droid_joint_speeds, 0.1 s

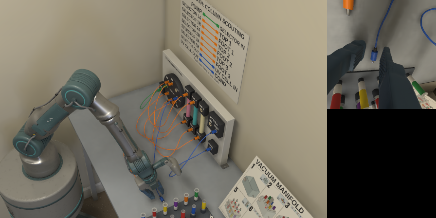R joints 53 34 122 56 15 -2, 384 -383 44, 33 -9 -94, 91 -24 34, 30. Torso joints 161. Base. Camera -201 -1169 1451, 44 58 -69, 79 -61 0

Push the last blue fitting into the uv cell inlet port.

[-0.02, 0.14, -0.08, 0.21, -0.01, -0.28, 0.77, 0.000, 0.000, 0.000, 0.00]
